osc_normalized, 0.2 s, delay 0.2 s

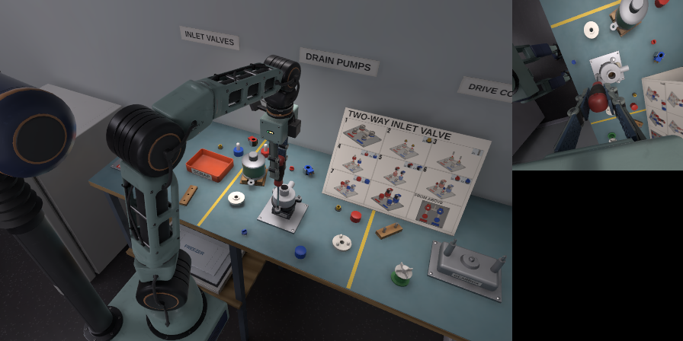R 417 -96 242, 1 1 -100, 100 -4 1, 31. Base. Camera -224 -368 868, 65 34 -68, 45 -89 -2

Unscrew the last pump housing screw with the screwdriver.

[-0.009, -0.003, 0.001, -0.009, 0.006, 0.624, 1.00, 0.000, 0.000, 0.000]
